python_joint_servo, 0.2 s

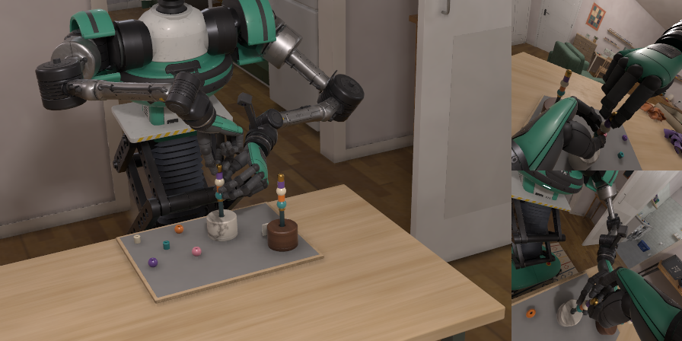R joints 102 29 -87 66 128 -90 -81, 535 -78 169, 0 1 -100, -51 86 1, 10, tips 15 33 124, 24 58 126, 6 59 126, -10 40 66, -22 39 59. L joints 53 37 -62 113 18 -38 115, 536 -71 114, 15 -89 -42, -99 -17 1, 9, tips 15 -33 124, 23 -56 125, 7 -58 125, -10 -43 56, -22 -42 51. Torso joints 217. Base. Camera 2057 -626 884, -84 35 -41, 40 91 -4
right.servo_j([1.779, 0.507, -1.511, 1.159, 2.227, -1.573, -1.420])
right.gripper.move(0.010)
right.move_thumb(0.015, 0.033, 0.124)
right.move_index(0.024, 0.058, 0.126)
right.move_middle(0.006, 0.059, 0.126)
right.move_ring(-0.010, 0.040, 0.066)
right.move_little(-0.022, 0.039, 0.059)
left.servo_j([0.922, 0.637, -1.089, 1.967, 0.309, -0.659, 2.006])
left.gripper.move(0.009)
left.move_thumb(0.015, -0.033, 0.124)
left.move_index(0.023, -0.056, 0.125)
left.move_middle(0.007, -0.058, 0.125)
left.move_ring(-0.010, -0.043, 0.056)
left.move_little(-0.022, -0.042, 0.051)
torso.move(0.217)
base.move(0.000, 0.000, 0.000)

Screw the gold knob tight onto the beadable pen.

right.servo_j([1.779, 0.534, -1.510, 1.199, 2.219, -1.528, -1.357])
right.gripper.move(0.000)
right.move_thumb(0.015, 0.037, 0.124)
right.move_index(0.024, 0.053, 0.125)
right.move_middle(0.006, 0.054, 0.126)
right.move_little(-0.022, 0.040, 0.059)
left.gripper.move(0.000)
left.move_thumb(0.015, -0.042, 0.121)
left.move_index(0.023, -0.051, 0.124)
left.move_middle(0.006, -0.053, 0.123)
left.move_ring(-0.011, -0.043, 0.056)
left.move_little(-0.022, -0.041, 0.051)
